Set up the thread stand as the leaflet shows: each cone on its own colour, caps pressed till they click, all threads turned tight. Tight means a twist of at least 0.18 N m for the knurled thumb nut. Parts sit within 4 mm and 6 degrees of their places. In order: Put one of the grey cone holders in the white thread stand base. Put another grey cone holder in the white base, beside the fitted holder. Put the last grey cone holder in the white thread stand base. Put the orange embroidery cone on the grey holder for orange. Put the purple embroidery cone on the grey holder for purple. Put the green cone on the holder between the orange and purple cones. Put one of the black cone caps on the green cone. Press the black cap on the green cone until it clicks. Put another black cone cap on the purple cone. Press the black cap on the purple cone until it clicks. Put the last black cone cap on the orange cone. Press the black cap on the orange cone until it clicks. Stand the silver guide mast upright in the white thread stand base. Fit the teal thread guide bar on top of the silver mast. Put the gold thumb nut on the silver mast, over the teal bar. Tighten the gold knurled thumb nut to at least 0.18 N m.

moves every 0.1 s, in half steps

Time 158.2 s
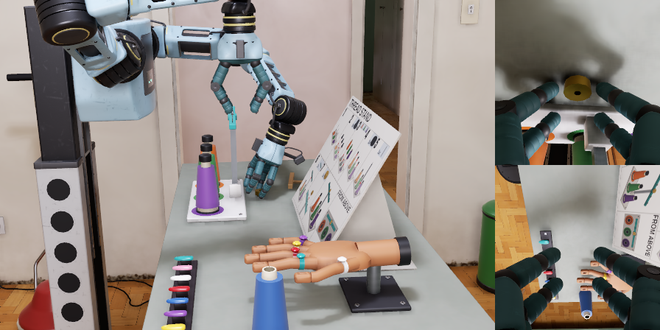C516 R498551536500600500600500503032t518476631i519524631m481524631r481476631e425506515 L504622630458591495512500401036t519526631i519474631m481474631r481526631e493536692

Lt500488500i500512500m500512500r500489500
Lt500498499i500504499m500503499r500497499
L498500501t500493497i500515494m500512495r500489495
Lt500485493i500526488m500521489r500479490
Lt500487494i500522490m500517492r500483492
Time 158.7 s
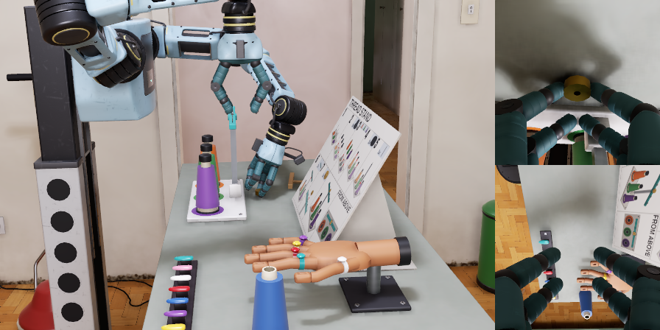C516 R499551536500600500600500503032t518476631i519524631m481524631r481476631e425506515 L504623630458591495512500401020t519518630i519481631m481494626r481507626e493536691

Lt500493498i500512496m500501500r500499500
L498492501t500494498m500497501
L498480501m500498501
L499456496
L499426488500498500500
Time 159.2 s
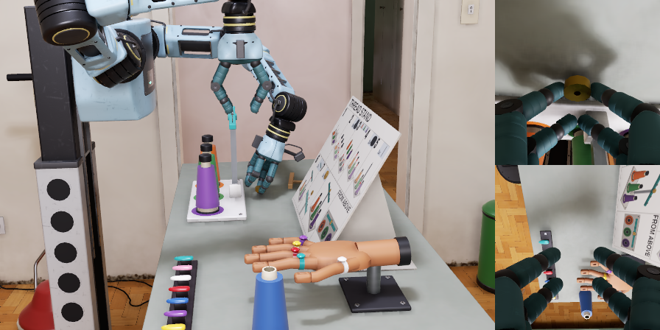C516 R499551536500600500600500503032t518476631i519524631m481524631r481476631e425506515 L504619630458591495512500401021t519518630i519481631m481492627r481508627e493535692

L502398476500496500500
L503378463500494500500
L505368452500494500500t500491497i500515494m500503499r500497499
L505364445500494500500t500489496i500518492m500506497r500494497e490440465
L505364442500494500500t500487495i500521491m500509496r500491496e487442455
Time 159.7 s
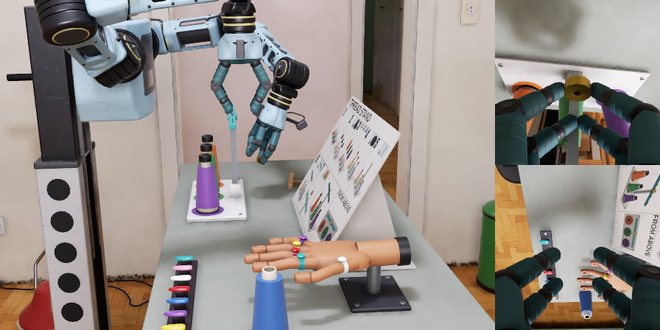C516 R498551536500600500600500503032t518476631i519524631m481524631r481476631e425506515 L505598623459591493516500401021t519518630i519481630m481493626r481507626e492524690

L504362440501494502500t500485493i500524489m500511494r500490494
L503362443501494502500t500483493i500527487m500513493r500488493
L501360447498494501500t500482492i500528486m500513492r500487492
L496360454498494501500t500483493
L488356467498492501500r500487493
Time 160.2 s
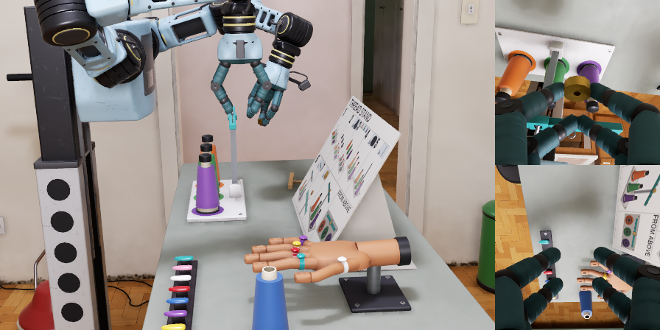C516 R499551536500600500600500503032t518476631i519524631m481524631r481476631e425506515 L506572612459591492520500402020t519517629i519482630m481495626r481506626e488514682

L480356482500492500500
L470354499500492500500
L463356514500494500500e472432513
L456358527500494500500
L451362535500494503500
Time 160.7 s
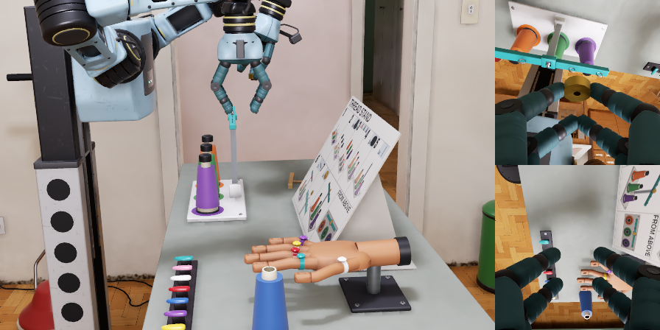C516 R498551536500600500600500503032t518476631i519524631m481524631r481476631e425506515 L500542611460591490525500403020t519518629i519482630m481495626r481506626e484501682

L449362539500494503500
L447366543501492502500
L442368547500492500500
L444416543500490500500
L454492536500490500500e488480558
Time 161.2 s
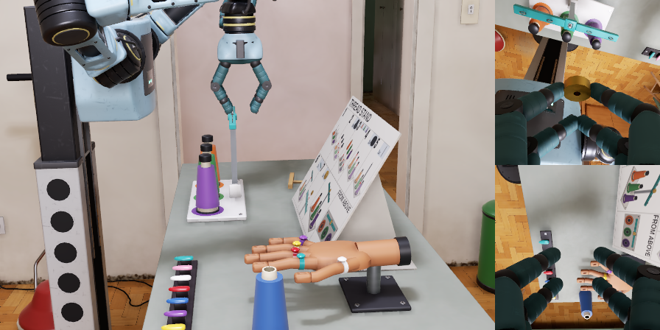C516 R498551536500600500600500503032t518476631i519524631m481524631r481476631e425506515 L490519619461591487530500405020t519518629i519482630m481495626r481506626e478490690

L470568527501490502500e505504558
L485618516500492503500e518522552
L493640510500492503500
L495646506500492500500
L495644504500494500500
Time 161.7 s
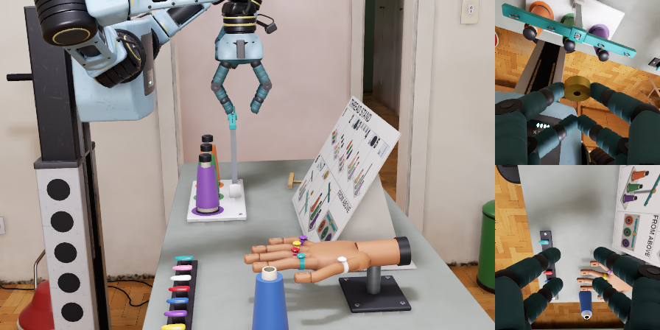C516 R499551536500600500600500503032t518476631i519524631m481524631r481476631e425506515 L488539621460591485535500406020t519518629i519482630m481495626r481506626e480493700

L495636504500494500500
L495616504
L497588502
L497556502499498498500
L497530502
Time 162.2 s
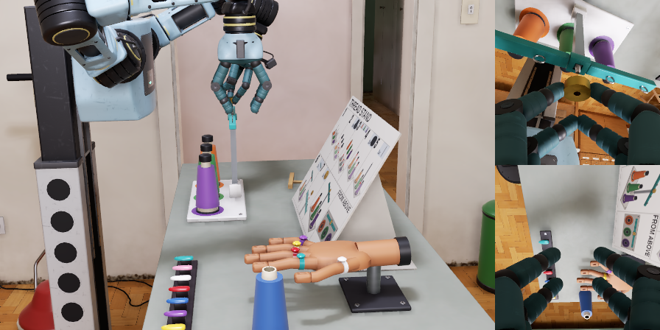C516 R499551536500600500600500503032t518476631i519524631m481524631r481476631e425506515 L488561621460590484538501407020t519518629i519482630m481495626r481506626e485501702

hold
Lt500489496i500521491m500505497r500495497
Lt500495498i500512495m500497501r500503501
hold
Lt500494499i500512496
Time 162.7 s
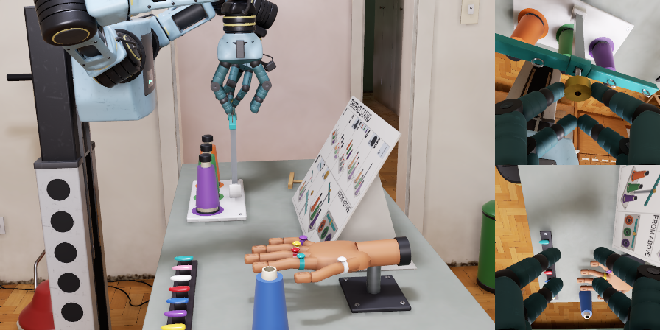C516 R498551536500600500600500503032t518476631i519524631m481524631r481476631e425506515 L488562621461591484538500407021t519519630i519482630m481493626r481508626e485501702

L500500503i500511496
L498502501
L498506501500500497500t500490498i500513496m500502500r500498500
L497510502e498496494
L497512502
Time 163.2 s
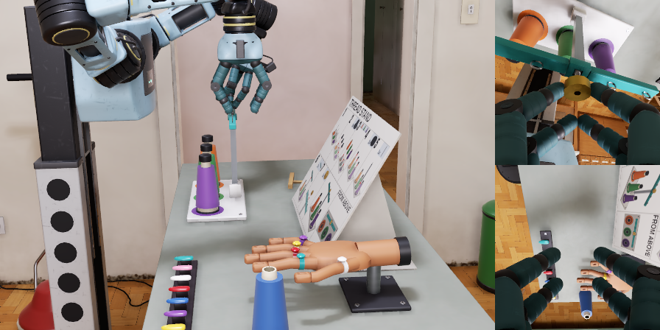C516 R499551536500600500600500503032t518476631i519524631m481524631r481476631e425506515 L488563621462591484538500407021t519518631i519481631m481493627r481508627e485501702

L497512502
L497512502t500491497i500515495
L500514503
L500514503
L498514501
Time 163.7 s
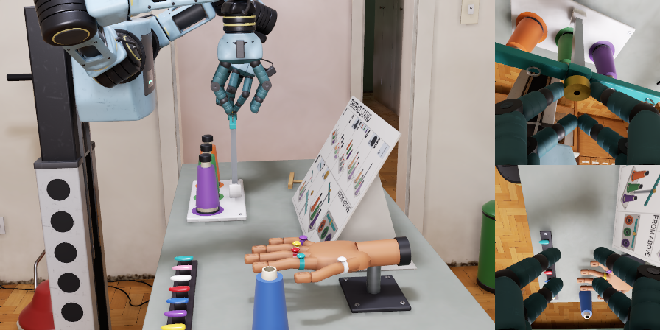C516 R498551536500600500600500503032t518476631i519524631m481524631r481476631e425506515 L488566621462591484538500407021t519518631i519481631m481493627r481508627e485502701

L497512502
Lt500490497i500517494m500503499r500497499
L497498502t500488496i500520492m500506497r500494497
Lt500487495i500522491m500508496r500493496
Lr500493497
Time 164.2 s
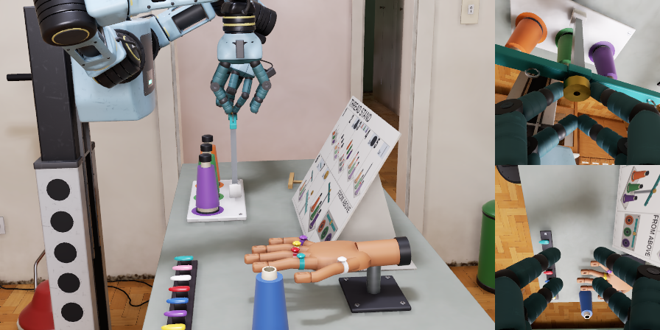C516 R498551536500600500600500503032t518476631i519524631m481524631r481476631e425506515 L488566621462591484538500407020t518517631i519481631m481494626r481506626e485502701

hold
Lm500506497
hold
Lt500492497i500516494m500501500r500499500
Lt500494498i500511496m500501500r500499500
Lt500498500i500503499m500501500r500499500
Lt500501500i500499500m500499500r500501500
Lt500503500i500497500m500497500r500503500
Lt500505500i500495500m500494500r500507500
Lt500506500i500495500m500489502r500511502
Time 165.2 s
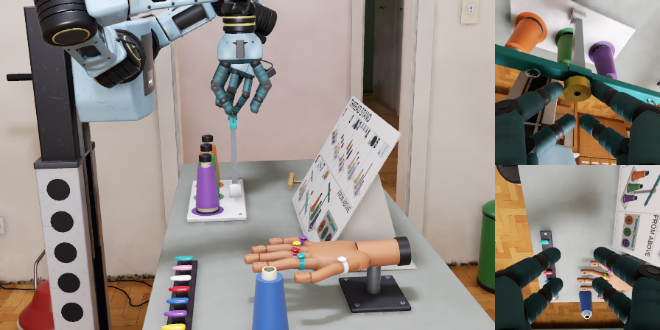C516 R498551536500600500600500503032t518476631i519524631m481524631r481476631e425506515 L488566621462591484538500407027t518521631i519478631m481491627r481510627e485502701

Lt500503500i500498500m500488503r500512503
Lm500489503r500510503
Li500501500
Lr500504501
L500496503m500497501
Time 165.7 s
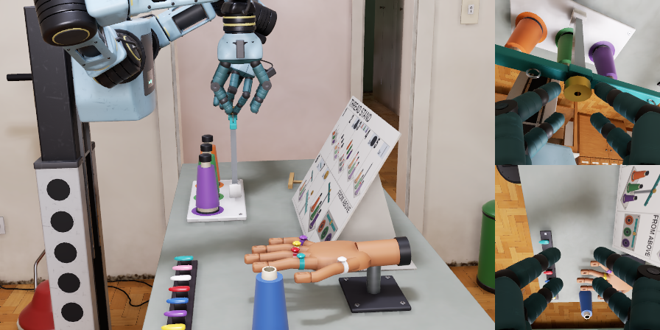C516 R498551536500600500600500503032t518476631i519524631m481524631r481476631e425506515 L488566621462591484538500407032t518524631i519476631m481478630r481523631e485502701

L500488503
L500482503502492499500
L498484504507464490500
L499490506513432481500
L503496508520398473500
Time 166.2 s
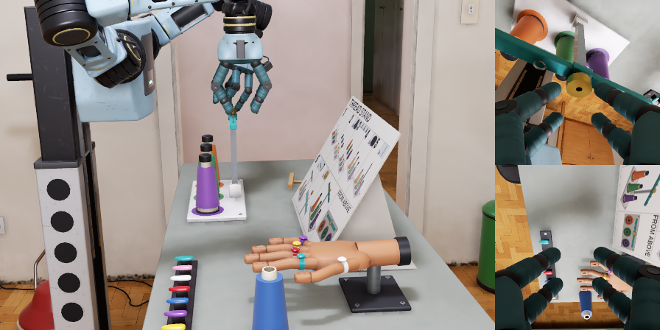C516 R499551536500600500600500503032t518476631i519524631m481524631r481476631e425506515 L488564621471594482556501417032t518524631i519476631m481476631r481523631e483498703

L503498508527376473500e425400485
L505500506532364477500e414396453
L506500505536358481500
L508502504538356487500
L508502504536354496500
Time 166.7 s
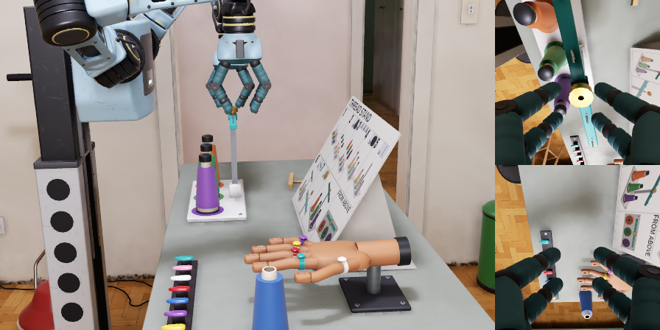C516 R498551536500600500600500503032t518476631i519524631m481524631r481476631e425506515 L490564622498600491600501493032t518524631i519476631m481476631r481523631e468480695

L506502505527354500500e448470422
L504500505516354501500e464484447
L501498502506354501500e481492474
L500498503502354499500e495498489
L497498502500354500500e497498492
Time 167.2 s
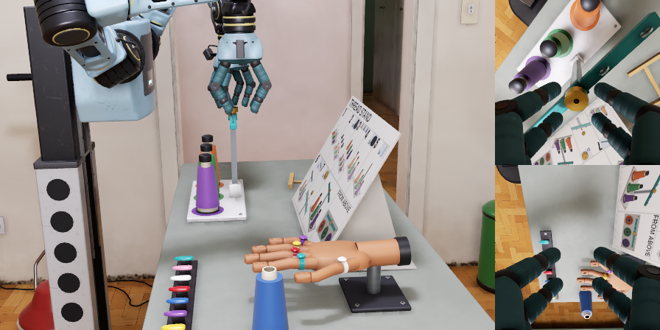C516 R498551536500600500600500503032t518476631i519524631m481524631r481476631e426506515 L491564623500600500562500578032t518524631i519476631m481476631r481523631e461476685

L497500502500358500500
L498500501500366500500
L498500501500384500500
L498498501500420500500
hold
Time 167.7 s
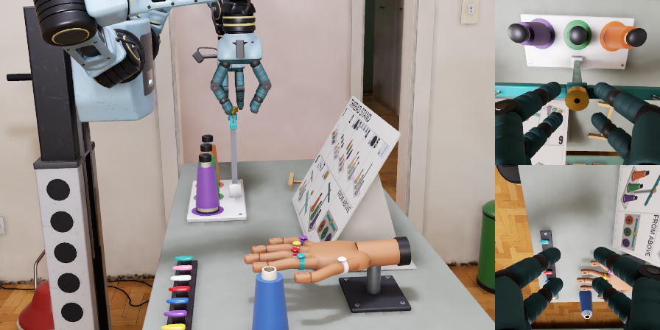C516 R498551536500600500600500503032t518476631i519524631m481524631r481476631e425506515 L491565622500600501490499600032t518524631i519476631m481476631r481523631e456474681

hold
L498500504499494498500
hold
hold
L498498501
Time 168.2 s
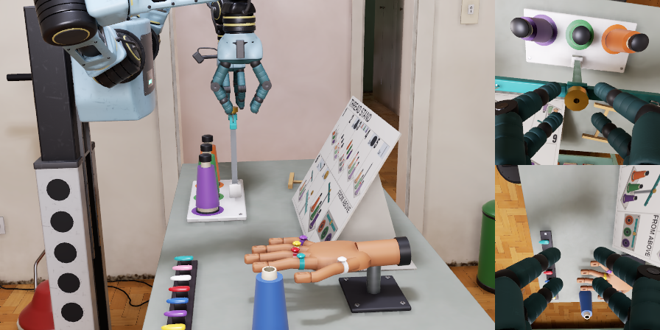C516 R498551536500600500600500503032t518476631i519524631m481524631r481476631e425506515 L491565623501600500485500599032t518524631i519476631m481476631r481523631e455473680

L498500501t500496500i500504500m500505500r500496500
L497506500
L494512499t500496500i500505500m500505500
L494516499t500496500i500504500m500505500r500496500
L496516501t500496500i500504500m500505500r500496500
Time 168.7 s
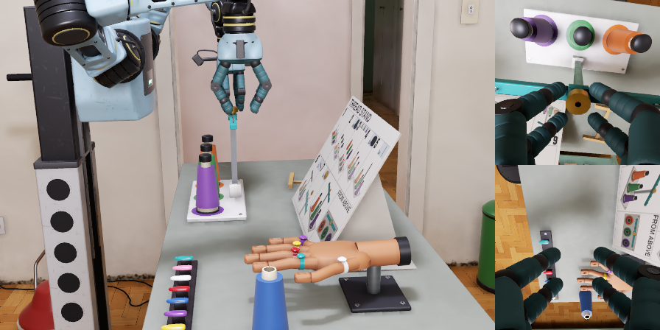C516 R498551536500600500600500503032t518476631i519524631m481524631r481476631e425506515 L491566622501600500485500599021t518519631i519481631m481482631r481519631e455474680

L497512502t500496500i500504500m500505500
Lt500496500i500504500m500505500r500496500
Lt500496500i500504500m500505500r500496500
Lt500496500i500504500m500505500
Lt500496500i500504500m500505500r500496500
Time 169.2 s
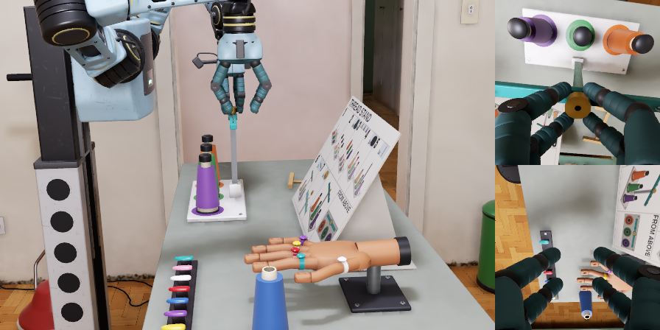C516 R498551536500600500600500503032t518476631i519524631m481524631r481476631e425506515 L491568622501600500485500599011t518513631i519486631m481489631r481514631e456474679

L497500502500508500500t500496500i500504500m500505500r500496500
L497500502500536500500t500496500i500499500m500505500
L497500502500570500500t500496500m500505500r500496500
L497500502500604500500t500501500m500501500r500496500
L500498503500628500500m500499500r500496500
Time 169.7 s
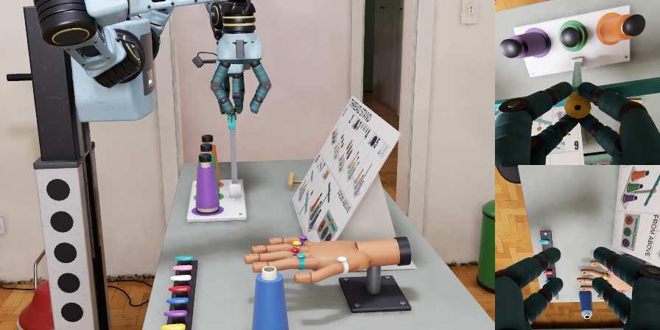C516 R498551536500600500600500503032t518476631i519524631m481524631r481476631e425506515 L491568622501600500514500599005t519508631i519487631m481494631r481509631e459475682

L500498503500640500500t500502500r500496500
L498498501500646500500t500499500i500501500m500502499r500499500
L498498501500646500500t500489495i500516493m500517491r500486492
L498500501500648500500t500481490i500528485m500530482r500474483
L498500501500648500500t500478486i500533478m500535474r500467476
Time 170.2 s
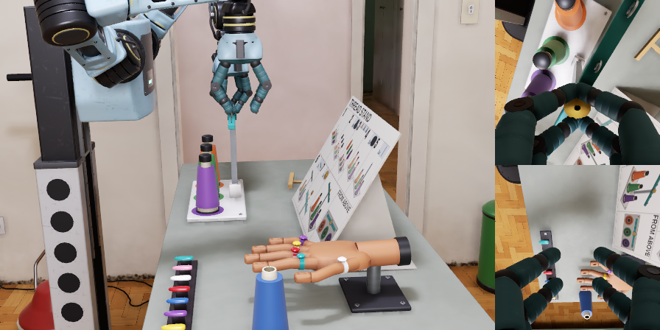C516 R498551536500600500600500503032t518476631i519524631m481524631r481476631e425506515 L491568622500600500589500546000t519503628i519495628m481498629r481504629e469481689

L498498501500648500500t500483490i500526482m500531477r500470478
L497498502500648500500
L497498502500648500500t499485491m500531476
L497498502500648500500i500526482
L500498503500648500500e532542517
